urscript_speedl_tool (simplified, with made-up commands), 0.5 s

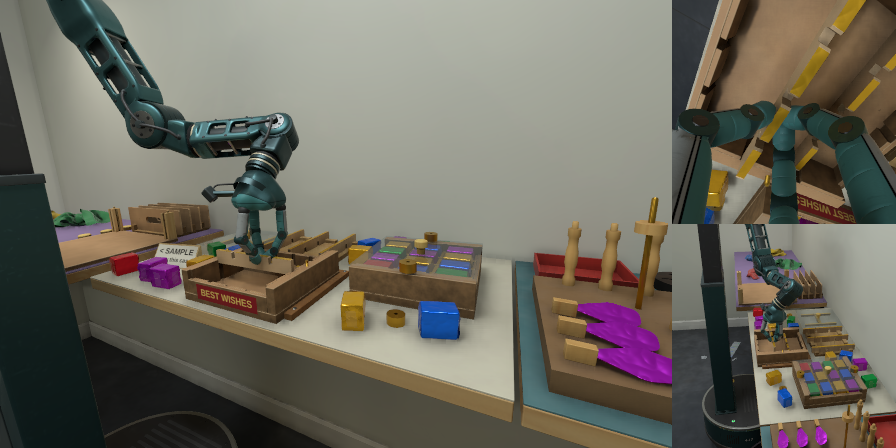R -149 180 576, -2 100 -3, 48 3 87, 2, tips 0 -16 151, 5 3 152, -5 3 152. Base. Camera 261, -1 21 98, 100 4 0

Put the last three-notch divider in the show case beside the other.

speedl(in_tool([-0.001, 0.001, 0.023, 0.00, 0.00, 0.00]), a=5)
rq_move(225)
set_thumb([0.000, 0.000, 0.000])
set_index([0.000, 0.000, 0.000])
set_middle([0.000, 0.000, 0.000])
set_base([0.000, 0.000, 0.000])
